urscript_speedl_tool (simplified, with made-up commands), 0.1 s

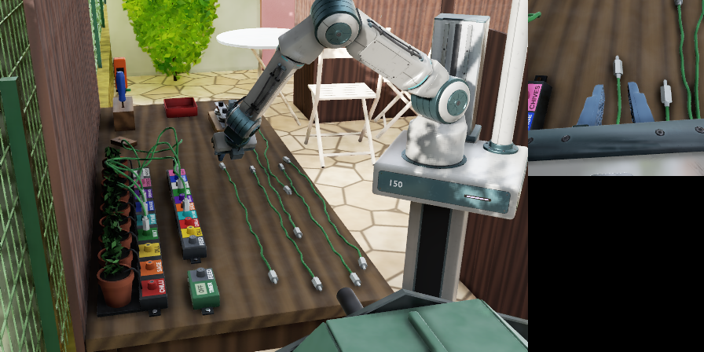R -105 631 1624, -24 68 69, 94 -1 34, 29. Base. Camera 699, 0 39 92, 100 0 0

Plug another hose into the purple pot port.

speedl(in_tool([0.023, 0.006, 0.066, 0.00, 0.02, 0.05]), a=5)
rq_move(188)
set_base([0.000, 0.000, 0.00])
